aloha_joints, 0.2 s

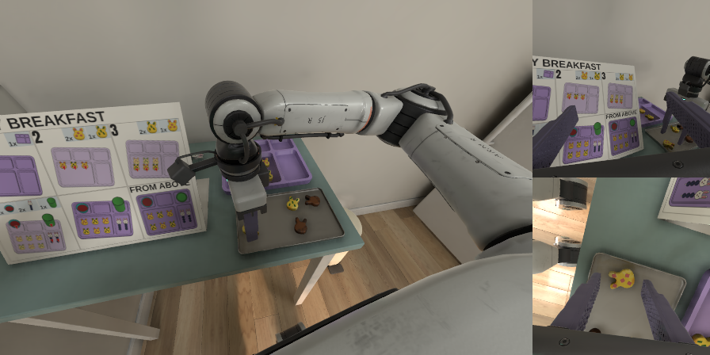R joints 90 26 -81 115 -86 98 0, 362 -62 905, 0 0 -100, 100 -1 0, 59. L joints -7 29 68 138 -63 85 -3, 324 298 1104, 71 -70 -6, -64 -68 34, 128. Torso joints 291. Base. Head -20 45. Camera 146 -28 1263, 67 -24 -71, -34 -94 0
[-0.130, 0.498, 1.183, 2.417, -1.098, 1.488, -0.051, 1.00, 1.567, 0.450, -1.407, 2.003, -1.507, 1.719, 0.000, 0.46, 0.291, 0.000, 0.000, 0.000, -0.350, 0.784]

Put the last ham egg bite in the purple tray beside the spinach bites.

[-0.130, 0.498, 1.183, 2.416, -1.098, 1.489, -0.051, 1.00, 1.565, 0.449, -1.407, 2.001, -1.507, 1.717, -0.001, 0.46, 0.291, 0.000, 0.000, 0.000, -0.350, 0.784]
